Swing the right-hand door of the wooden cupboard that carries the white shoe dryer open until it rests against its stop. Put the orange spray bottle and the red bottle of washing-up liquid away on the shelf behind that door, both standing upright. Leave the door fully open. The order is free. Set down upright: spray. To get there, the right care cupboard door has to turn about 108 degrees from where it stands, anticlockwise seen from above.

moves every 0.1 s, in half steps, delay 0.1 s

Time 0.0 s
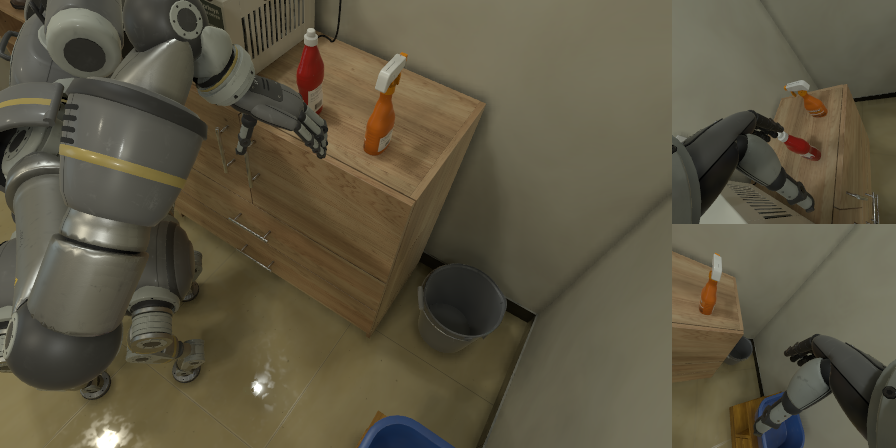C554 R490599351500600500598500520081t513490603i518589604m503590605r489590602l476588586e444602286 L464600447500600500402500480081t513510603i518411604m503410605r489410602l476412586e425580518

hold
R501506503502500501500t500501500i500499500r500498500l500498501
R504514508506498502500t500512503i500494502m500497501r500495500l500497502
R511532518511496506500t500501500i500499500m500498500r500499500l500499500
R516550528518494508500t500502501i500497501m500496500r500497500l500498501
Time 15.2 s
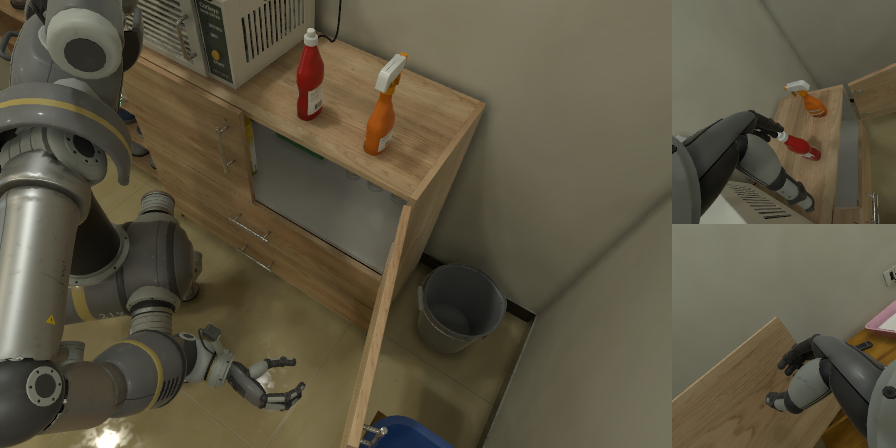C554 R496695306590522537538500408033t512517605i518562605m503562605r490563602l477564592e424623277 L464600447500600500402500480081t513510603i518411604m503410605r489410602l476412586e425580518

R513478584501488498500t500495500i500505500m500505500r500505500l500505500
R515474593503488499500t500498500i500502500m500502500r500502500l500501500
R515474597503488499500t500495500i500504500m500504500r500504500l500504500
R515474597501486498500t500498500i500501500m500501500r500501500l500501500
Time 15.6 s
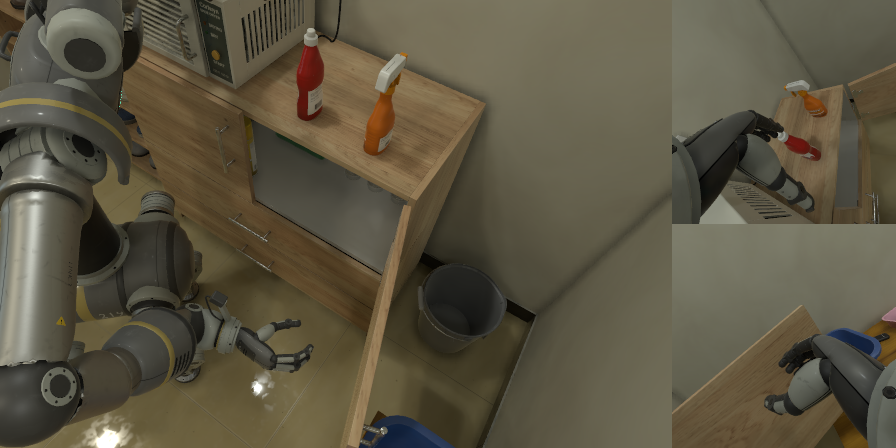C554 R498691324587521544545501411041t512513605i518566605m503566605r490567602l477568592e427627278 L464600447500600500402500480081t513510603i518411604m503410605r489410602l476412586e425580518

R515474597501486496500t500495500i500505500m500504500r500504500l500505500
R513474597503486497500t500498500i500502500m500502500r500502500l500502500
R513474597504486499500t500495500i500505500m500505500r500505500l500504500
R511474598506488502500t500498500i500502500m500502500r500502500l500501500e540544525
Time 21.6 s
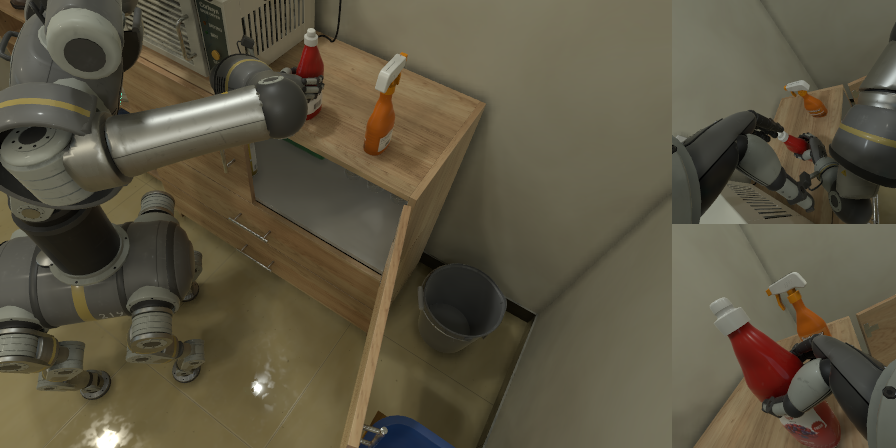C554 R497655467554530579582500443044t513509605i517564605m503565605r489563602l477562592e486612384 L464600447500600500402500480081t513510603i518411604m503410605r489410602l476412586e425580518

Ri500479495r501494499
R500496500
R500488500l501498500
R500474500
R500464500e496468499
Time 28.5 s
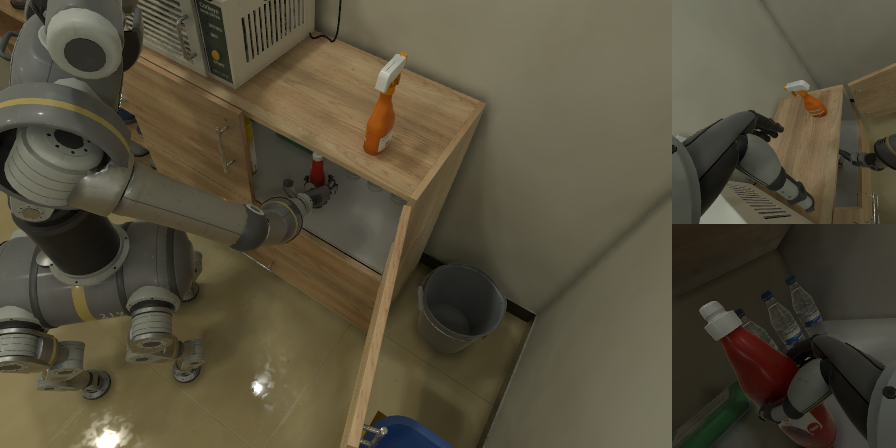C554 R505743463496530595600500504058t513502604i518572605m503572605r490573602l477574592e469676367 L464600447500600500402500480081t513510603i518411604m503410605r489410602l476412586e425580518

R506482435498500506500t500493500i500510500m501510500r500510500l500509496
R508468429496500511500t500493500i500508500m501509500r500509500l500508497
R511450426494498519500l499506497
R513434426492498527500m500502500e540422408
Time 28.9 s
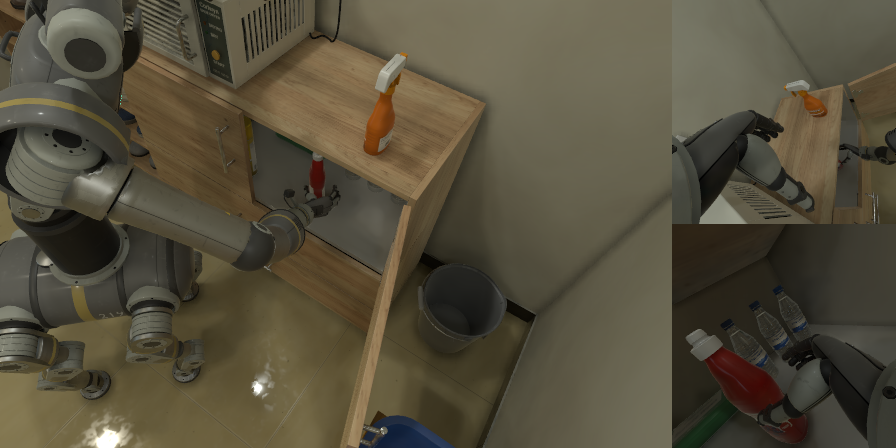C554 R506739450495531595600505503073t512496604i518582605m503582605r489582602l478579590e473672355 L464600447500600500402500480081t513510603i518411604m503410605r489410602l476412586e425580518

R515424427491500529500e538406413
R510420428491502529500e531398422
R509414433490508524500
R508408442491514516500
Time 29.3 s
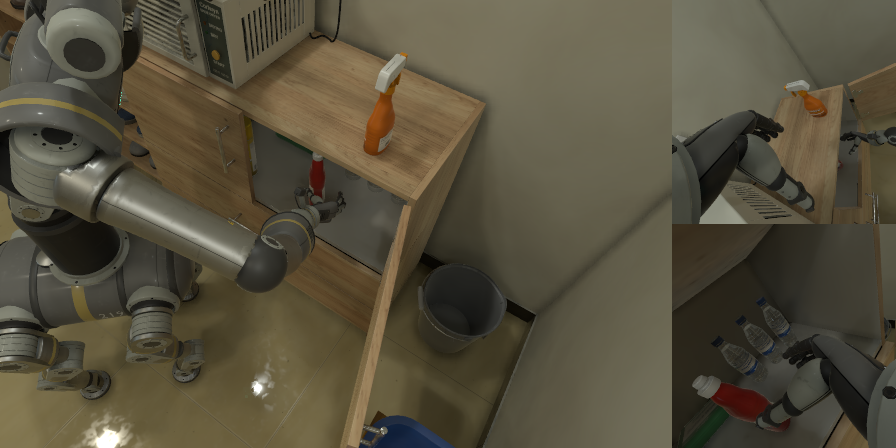C554 R509724434489536593597525502077t512495604i518584605m504584605r489584602l477581589e481652336 L464600447500600500402500480081t513510603i518411604m503410605r489410602l476412586e425580518

R504406449489522507500
R500404454488528498500
R499402456485532493500
R501402458486534491500
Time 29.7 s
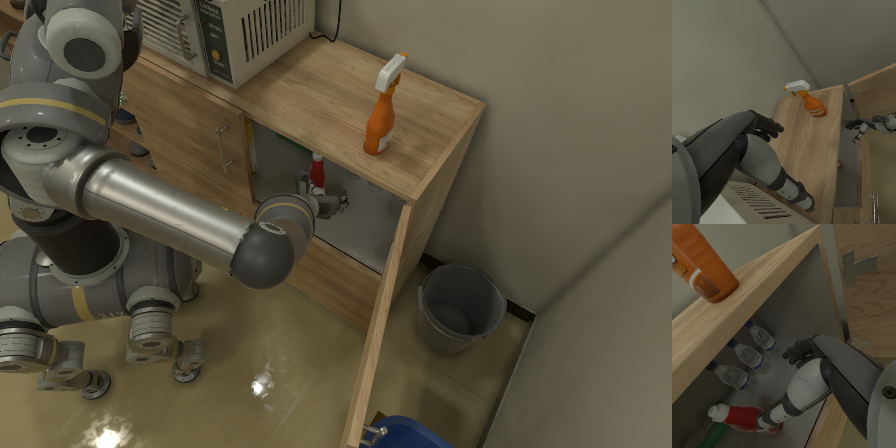C554 R510703422501542591594531485077t512495604i518584605m504584605r489584602l477581589e484629327 L464600447500600500402500480081t513510603i518411604m503410605r489410602l476412586e425580518

R507402466488532490500
R517406478490530486500
R533410496494526479500
R543416511500522475500
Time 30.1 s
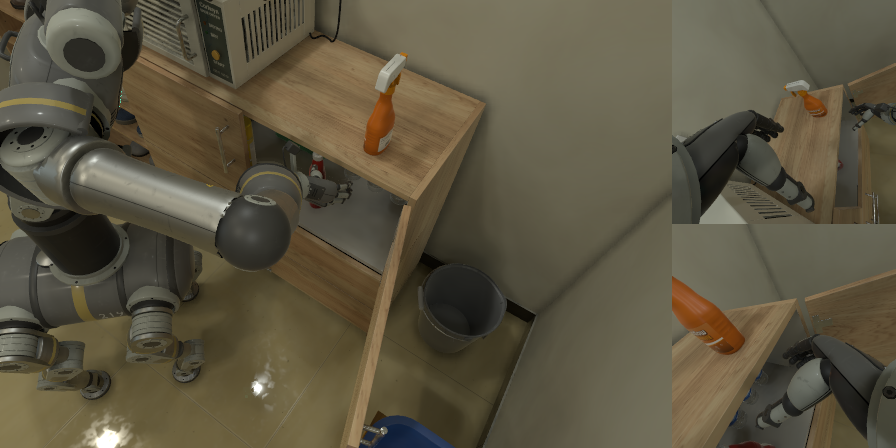C554 R512683414526549583589521460077t512495604i518584605m504584605r489584602l477581589e483612325 L464600447500600500402500480081t513510603i518411604m503410605r489410602l476412586e425580518

R548426522502518473500
R547438525502514473500
R534456519502508480500e507484530
R520474510502504488500
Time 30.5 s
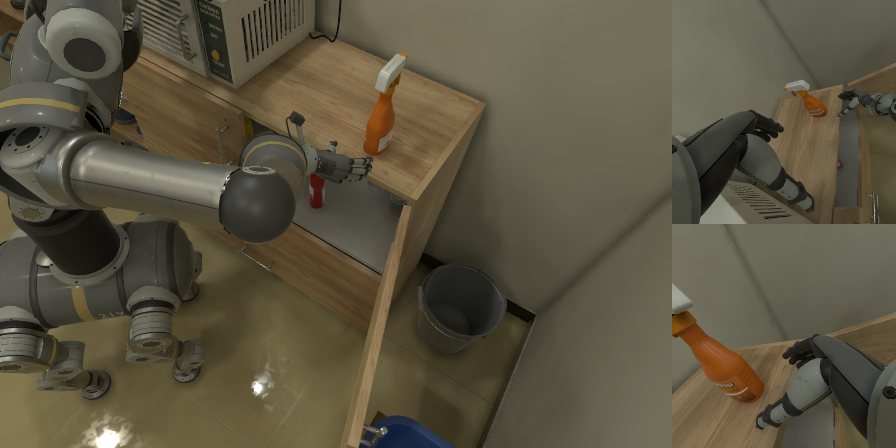C554 R522666418546542578585504448077t512495604i518584605m504584605r489584602l477581589e485606331 L464600447500600500402500480081t513510603i518411604m503410605r489410602l476412586e425580518

R509488505
hold
hold
R500500500
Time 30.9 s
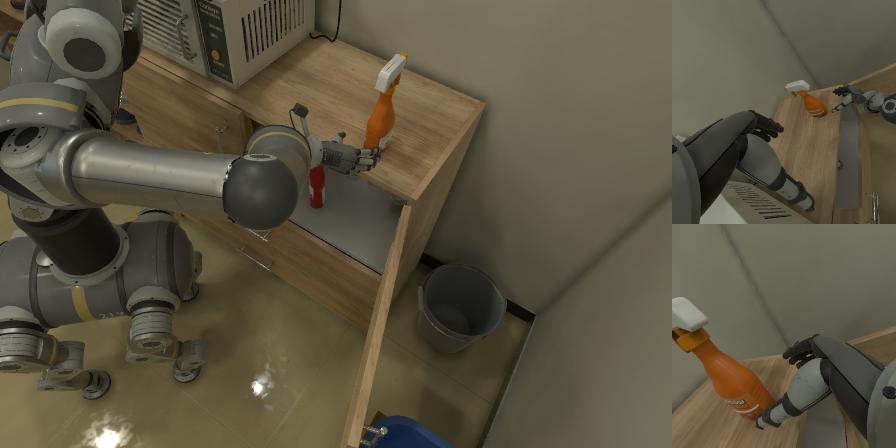C554 R525663419550539577584500446077t512495604i518584605m504584605r489584602l477581589e485604334 L464600447500600500402500480081t513510603i518411604m503410605r489410602l476412586e425580518

R502500501
R506502508
R511504518
R521508534
R530510545
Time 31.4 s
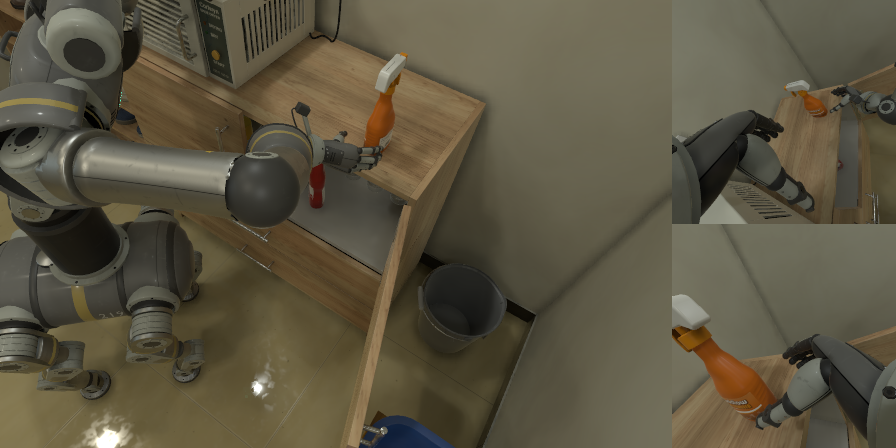C554 R527663421549539578584500446077t512495604i518584605m504584605r489584602l477581589e486604336 L464600447500600500402500480081t513510603i518411604m503410605r489410602l476412586e425580518

R534510553
R534508553t500502500i500498500m500499500r500499500l500497501
R530508550t500505500i500495500m500495500r500496500l500495502
R526506542t500505500l500494502
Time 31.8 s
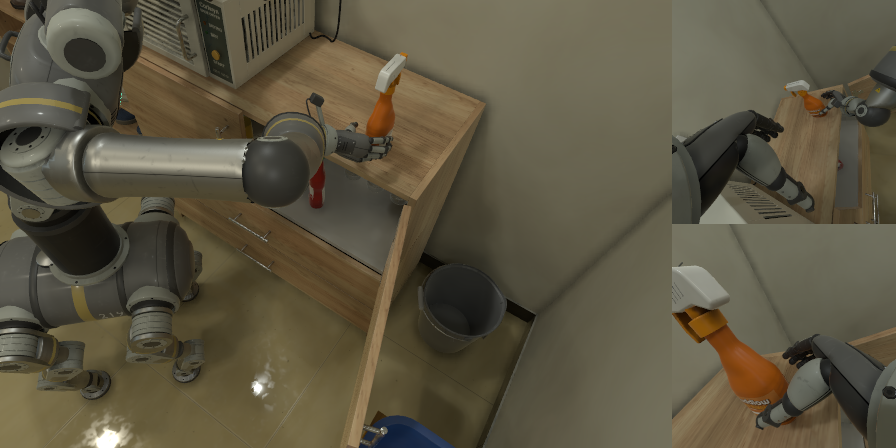C554 R534665433549539578584500446075t513496605i518582605m504583605r489584602l477578591e489607349 L464600447500600500402500480081t513510603i518411604m503410605r489410602l476412586e425580518

R520504529t500505500i500496500m500495500r500496500l499495501
R511502518t500505500i500495500m500495500r500496500l499496500
R504500508t500505500m500495500r500496500l499499499
Rt500505500i500495500m500495500r500496500l499501499
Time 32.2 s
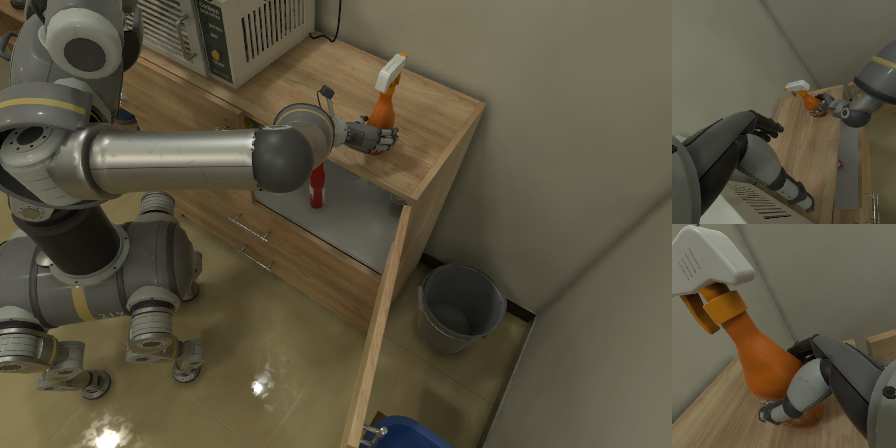C554 R538666439549539577584500446063t513501605i518577605m504577605r490579602l478569593e490609353 L464600447500600500402500480081t513510603i518411604m503410605r489410602l476412586e425580518

Rt500505500i500495500m500495500r500496500l499502498
Rt500504500i500495500m500495500r500496500
Rt500504500i500495500m500495500r500495500l500503498
Rt500504500i500495500m500495500r500495500l500507499
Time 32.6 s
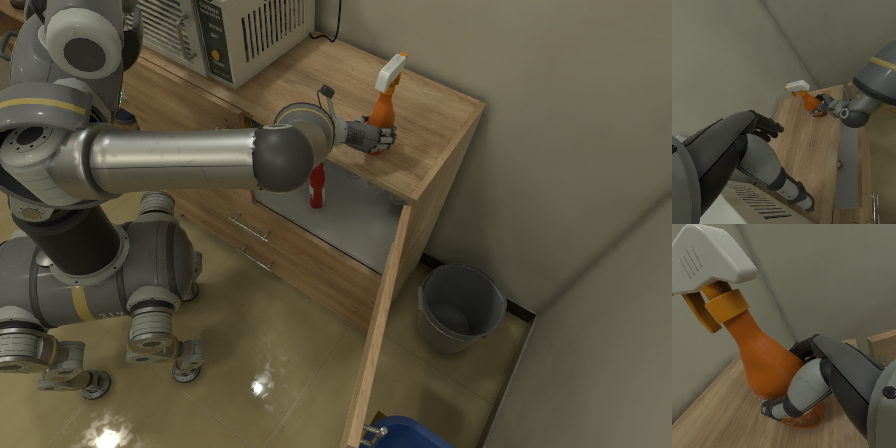C554 R538666439549539578584500446050t513508605i518570605m504571605r490573602l477569592e490609353 L464600447500600500402500480081t513510603i518411604m503410605r489410602l476412586e425580518

Rt500504500i500501500m499500500r500495500
Rt500507500i500497500m500498500r500494500l500499500
Rt501521497i500490499m500495499r500495500l500498500
Rt503533492i499482497m500490498r500496499l500498500
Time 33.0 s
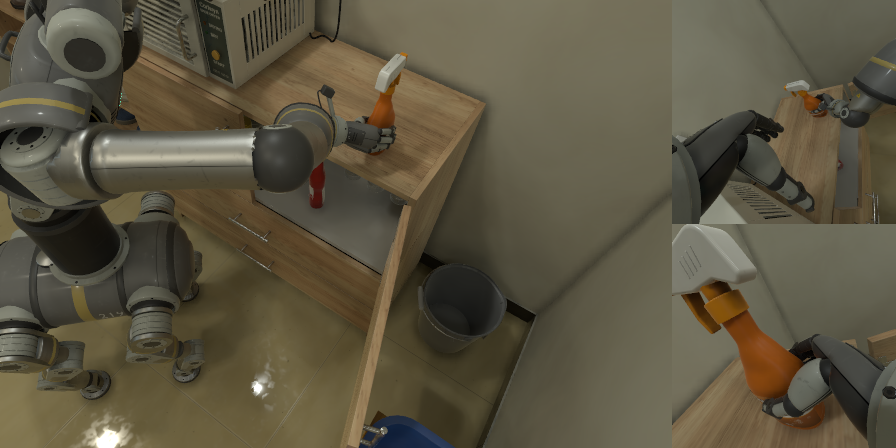C554 R538666439549539578584500446048t513509605i518570605m503570606r490569602l477575592e490609353 L464600447500600500402500480081t513510603i518411604m503410605r489410602l476412586e425580518

Rt503535489i499481496m500489497r500495499l500498500
Rt503536489i499479496m500488497
Rm501487497
R500500500l500498500
hold
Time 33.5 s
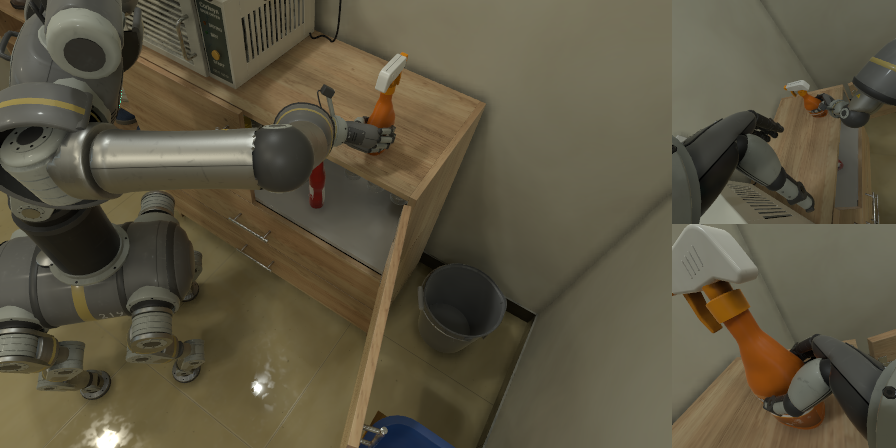C554 R538666439549539578584500446045t513511605i517568605m503569605r489569602l477571592e490609353 L464600447500600500402500480081t513510603i518411604m503410605r489410602l476412586e425580518

R502498501
R502494501
R500486500l500499500
R500474500
R500464500
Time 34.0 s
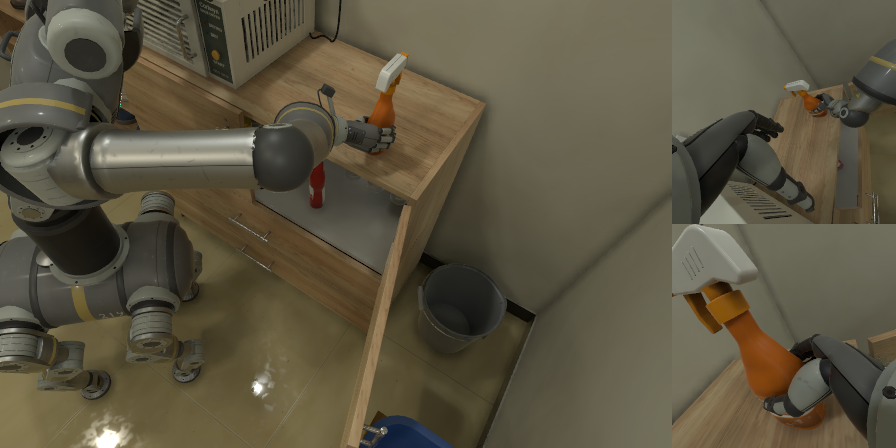C554 R538665439549540577584500446045t512511605i517568605m504569605r489569602l477569592e490608353 L464601447500600500402500480081t513510603i518411604m503410605r489410602l476412586e425580518

R498468499
R499480497l499499500
R501492498
R500494500
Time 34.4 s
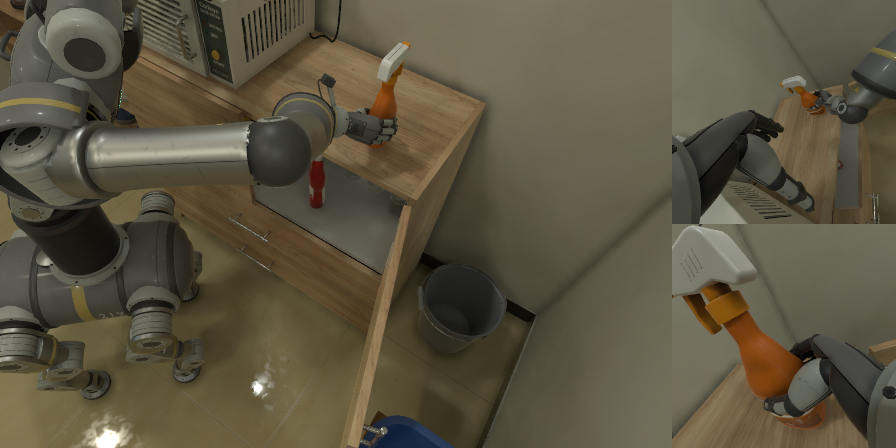C554 R538660439549539577584500446045t512511605i517568605m503569605r489569602l477568592e489604352 L464600447500600500402500480081t513510603i518411604m503410605r489410602l476412586e425580518

Rl500498500
hold
R499500497
R494500492
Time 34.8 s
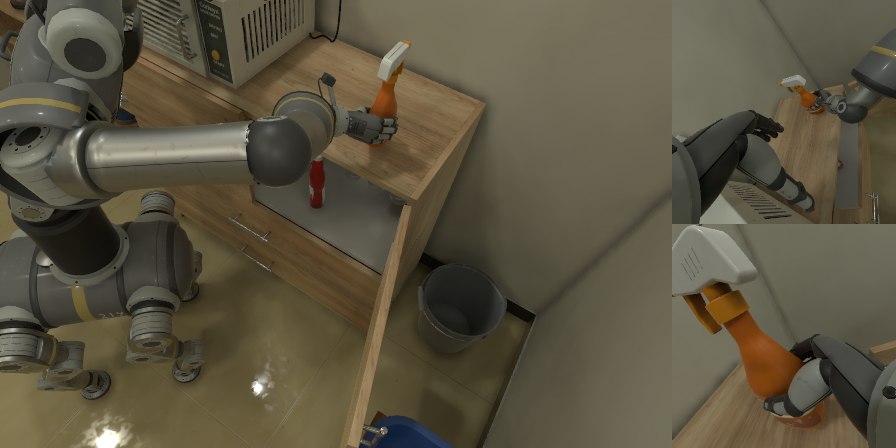C554 R538659439549539577584500446045t512511605i517568605m503569605r489569602l477566592e489604352 L464600447500600500402500480081t513510603i518411604m503410605r489410602l476412586e425580518

R486498479
R475494460500498500500
R464496442500496500500
R452496426500494500500
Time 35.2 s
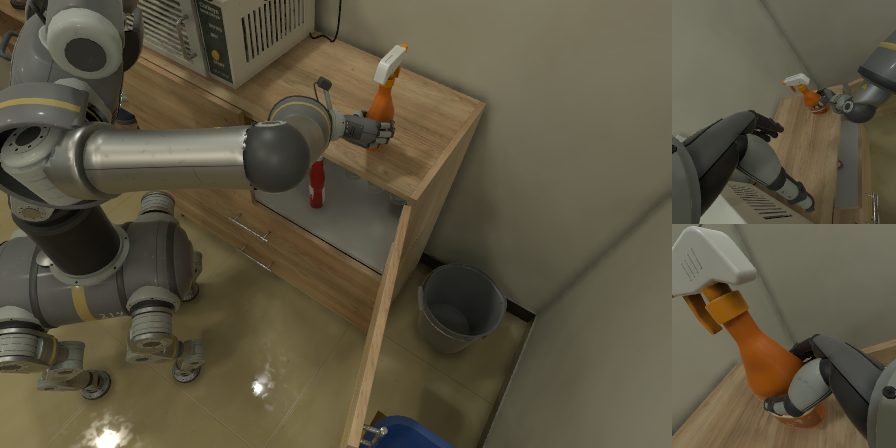C554 R534659433549539578585500447045t512511605i517568605m503569605r489569602l477566592e487602343 L464600447500600500402500480081t513510603i518411604m503410605r489410602l476412586e425580518

R444496417500494500500
R443498415500494500500
R446504418500494500500
R453520430500494500500
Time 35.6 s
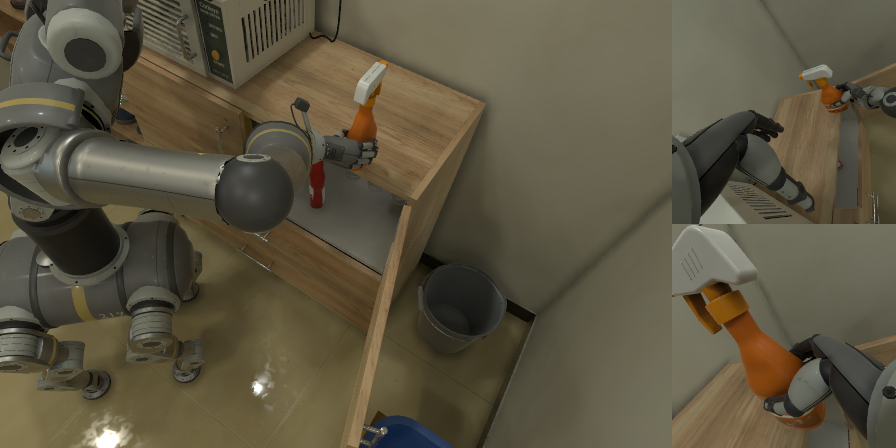C554 R523659415545539580587500451045t512511605i517568605m503569605r489569602l477566592e481602324 L464600447500600500402500480081t513510603i518411604m503410605r489410602l476412586e425580518

R461540445
R470566463500498500500
R480584477500498500500
R485596482
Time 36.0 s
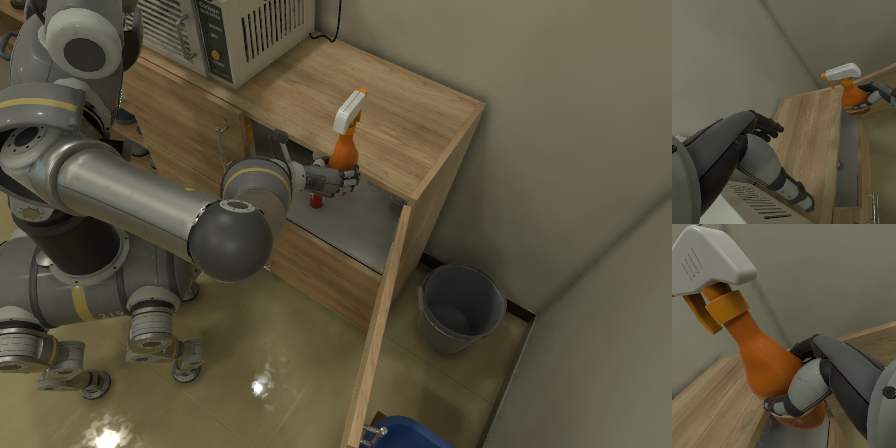C554 R515667405543539581588500453045t512511605i517568605m503569605r489569602l477566592e479608317 L464600447500600500402500480081t513510603i518411604m503410605r489410602l476412586e425580518

R485598487m500488498l499498500e514566517
R485600489e507578511
R487600489500498500500e497586503
R487602489e489590501
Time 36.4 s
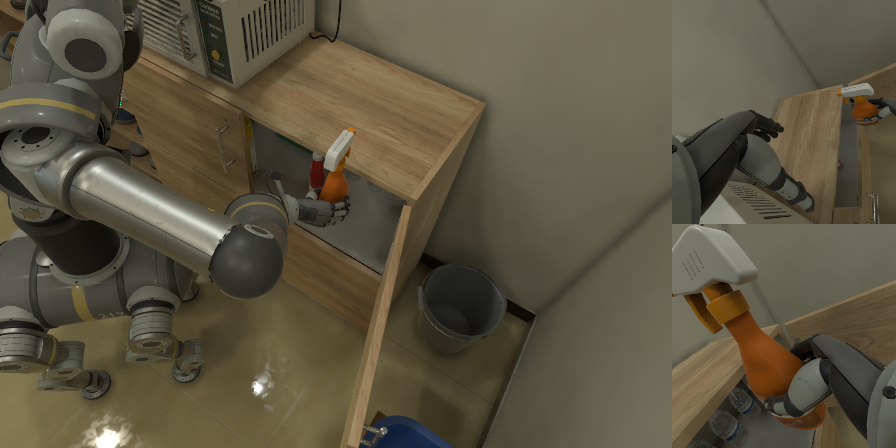C554 R512689402543539581588500453045t512511605i517568605m503568605r489568602l476566592e481624319 L464600447500600500402500480081t513510603i518411604m503410605r489410602l476412586e425580518

R487598496e487588508
R489600503e492580525
R493600508e488580530
R495598515e481582532
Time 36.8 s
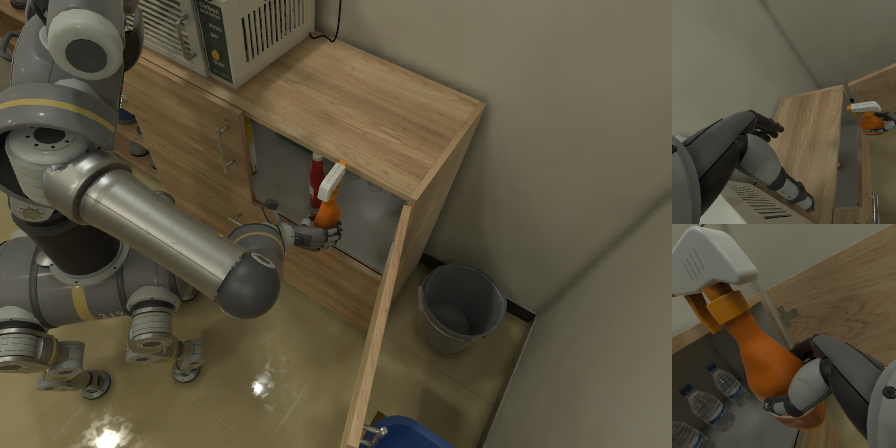C554 R510712401542539582589500454045t512511605i517568605m503568606r489568602l476566592e479643321 L464600447500600500402500480081t513510603i518411604m503410605r489410602l476412586e425580518

R497594522
R508578534
R516564547500498500500
R527548559500496500500
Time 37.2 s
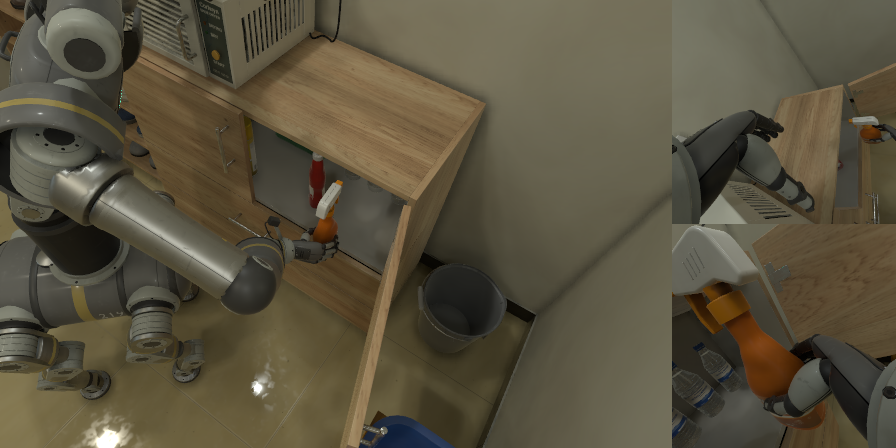C554 R510734408542539582589500454045t512511605i517568605m503568606r489568602l476566592e476662334 L464600447500600500402500480081t513510603i518411604m503410605r489410602l476412586e425580518

R534534570500496500500
R542524579498496499500
R543522581498496499500
R544520579500496500500
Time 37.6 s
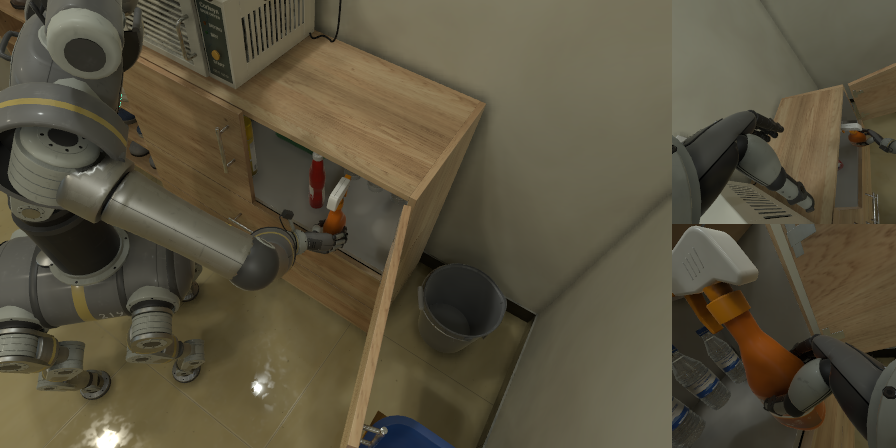C554 R517741422540539583590500457045t512511605i517568605m503568606r489568602l476566592e475667346 L464600447500600500402500480081t513510603i518411604m503410605r489410602l476412586e425580518

R542520579500496500500
R541520576500496500500e476532576
R535522568500496500500
R527524548
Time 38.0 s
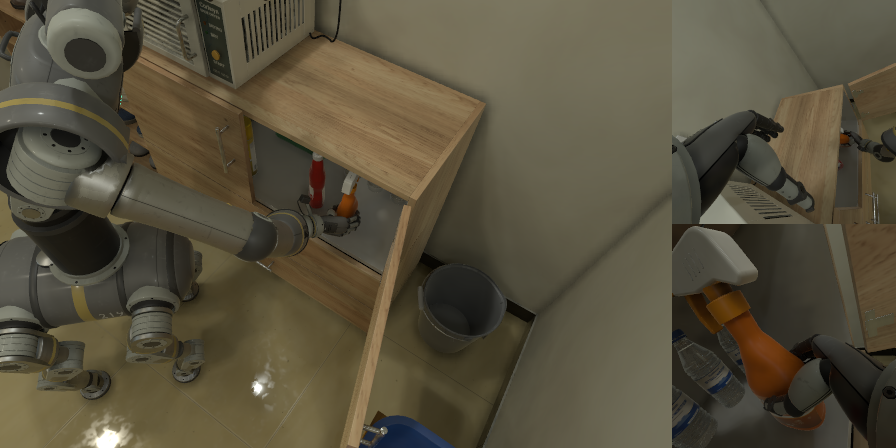C554 R527746439537539585592500460045t512511605i517568605m503568606r489568602l476566592e472673364 L464600447500600500402500480081t513510603i518411604m503410605r489410602l476412586e425580518

R519522533500498500500
R510522516
R503518503e468522528
R501512498e477518514
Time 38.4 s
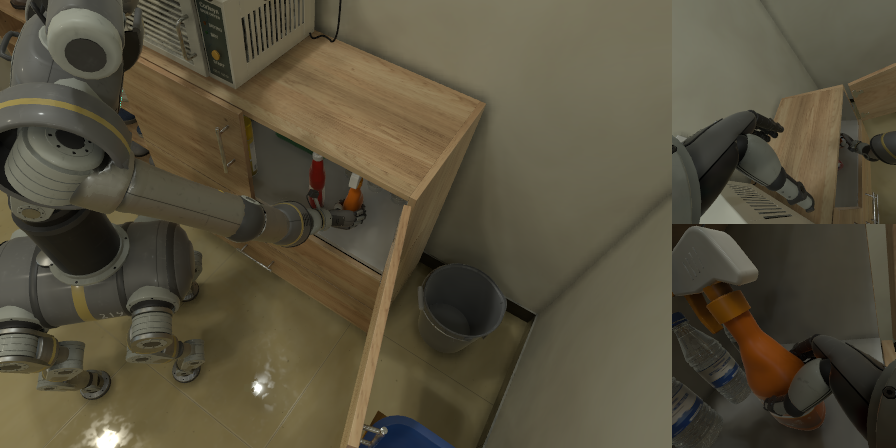C554 R531752447535539585592500462045t512511605i517568605m503568606r489568602l476566592e464678378 L464600447500600500402500480081t513510603i518411604m503410605r489410602l476412586e425580518

R499508497e487512506
hold
hold
hold
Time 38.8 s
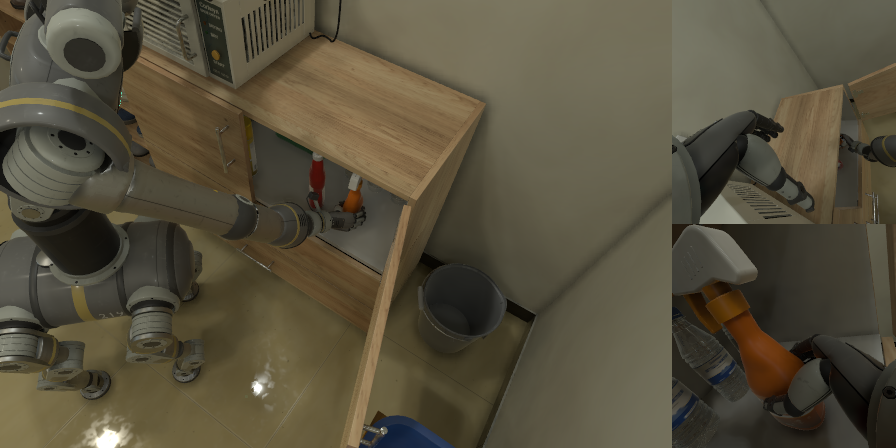C554 R531754447535539585592500462045t513511605i517568605m503568606r489568602l476566592e461681380 L464600447500600500402500480081t513510603i518411604m503410605r489410602l476412586e425580518

Rt501528493i500484498m501491498r501496500l500498500
Rt500510499i500495500m500497500r500499500l500499500
R502500501t499500500i500501500m500501500r500501500l500501500
Rt499500500
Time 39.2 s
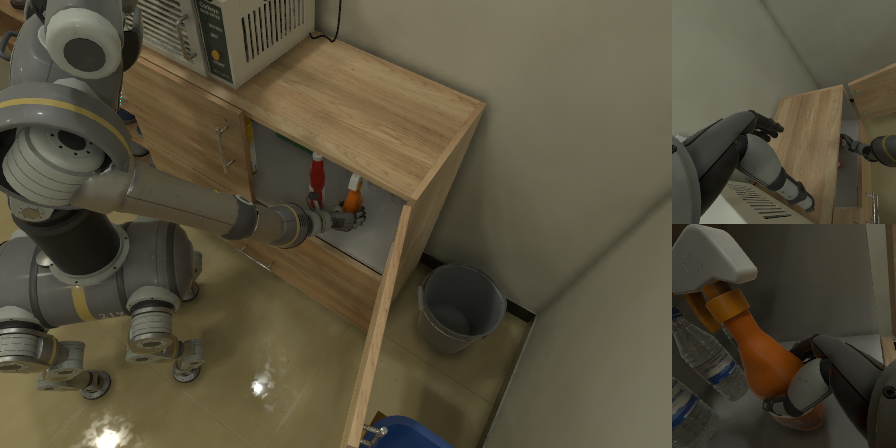C554 R531754447535539585592500462046t513510605i517568606m503568606r489568602l476565592e461681380 L464601447500600500402500480081t513510603i518411604m503410605r489410602l476412586e425580518

Rt500501500i500501500m500501500r500501500l500502500
Rt500501500i500501500m500501500r500502500l500502500
Rt500498500i500503500m500503500r500504500l500504500
R501500498t500494499i500506500m500506500r500507500l500508500
R496500492t500491499i500509500m500509500r500509500l500510499e504504480
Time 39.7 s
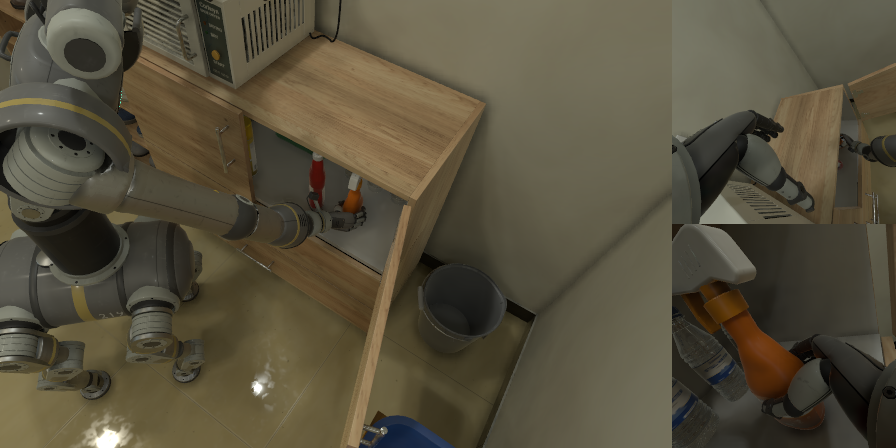C554 R531754447535539585592500462052t513507605i517571605m503571606r489572602l476569592e461681380 L464600447500600500402500480081t513510603i518411604m503410605r489410602l476412586e425580518

R493500483t500491500i500511500m500510500r500510500l500510498e507504464
R487498469l500507497
R479496453i500503499r500503500
R472492436i500499500m500500499
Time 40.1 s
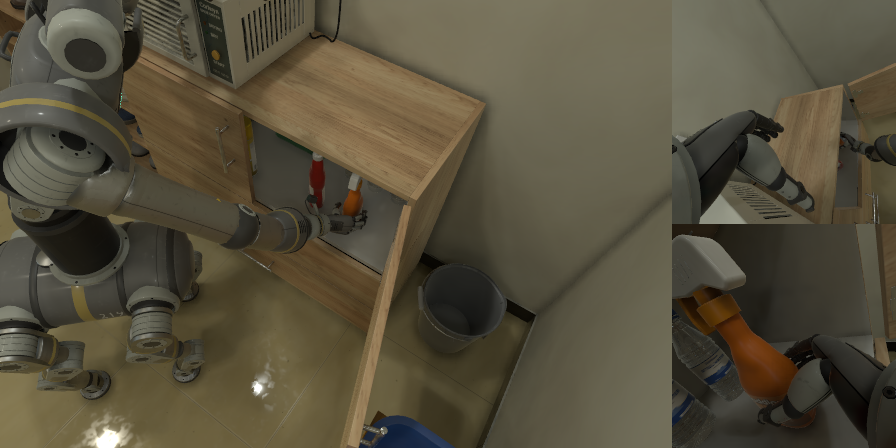C554 R529754443535539585592500462072t513498604i518582606m503581606r489582602l476579590e463681373 L464600447500600500402500480081t513510603i518411604m503410605r489410602l476412586e425580518

R465486426r500499500e527480404
R457482419500498500500i500499500m500499500e523474400
R449480417
R451478423
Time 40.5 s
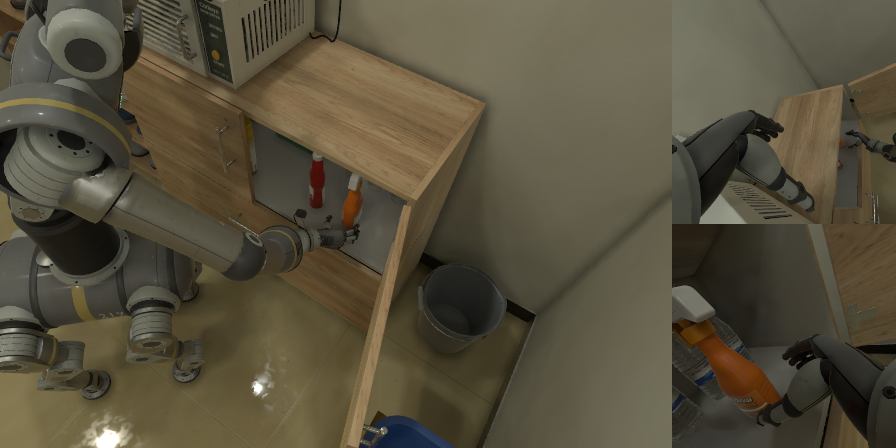C554 R522751428535539585592500462072t513497605i518581605m503581605r489582602l477579590e468677352 L464600447500600500402500480081t513510603i518411604m503410605r489410602l476412586e425580518

R458480434
R470486455
R482490471
R491496489
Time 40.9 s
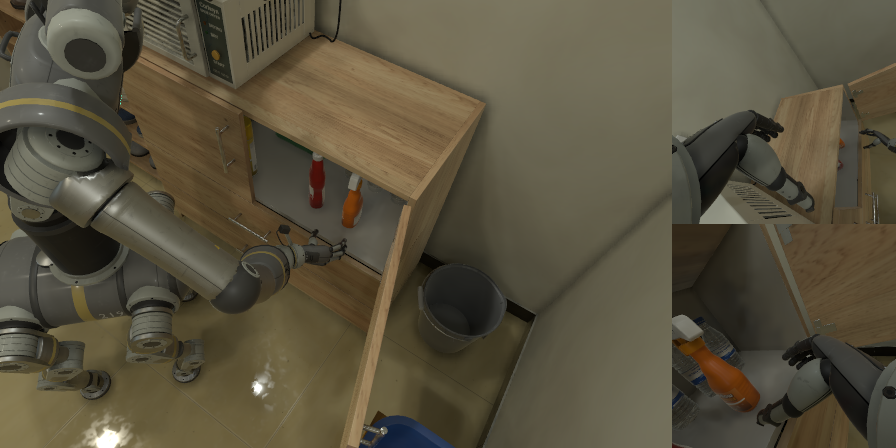C554 R512747413535539585593500462071t513497605i518581605m503581605r489582602l477579590e467673334 L464600447500600500402500480081t513510603i518411604m503410605r489410602l476412586e425580518

hold
hold
R500500500
hold
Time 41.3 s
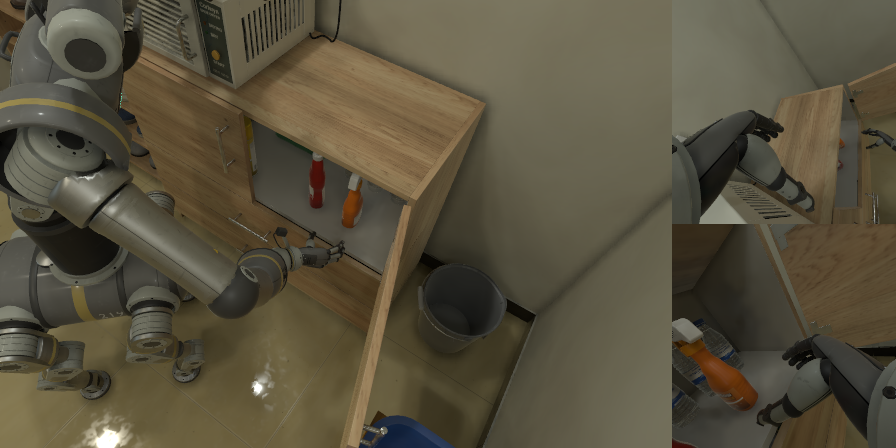C554 R512747412535539585593500462071t513497605i518581605m503581605r489582602l477579590e467673334 L464600447500600500402500480081t513510603i518411604m503410605r489410602l476412586e425580518

hold
hold
hold
hold
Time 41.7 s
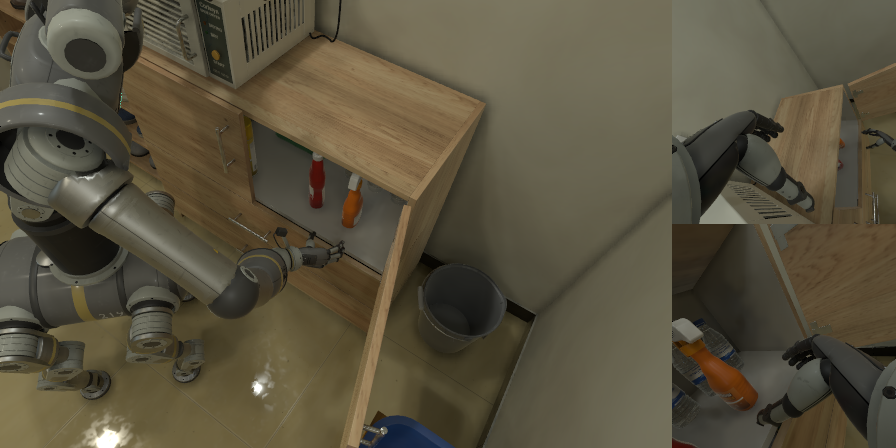C554 R512747412535539585593500462071t513497605i518581605m503581605r489582602l477579590e467673334 L464600447500600500402500480081t513510603i518411604m503410605r489410602l476412586e425580518

hold
hold
hold
hold
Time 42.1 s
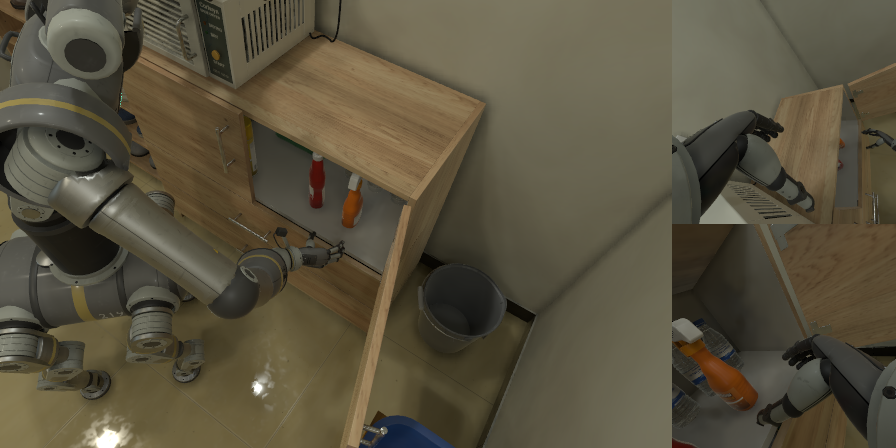C554 R512747412535539585593500462071t513497605i518581605m503581605r489582602l477579590e467673334 L464600447500600500402500480081t513510603i518411604m503410605r489410602l476412586e425580518

done
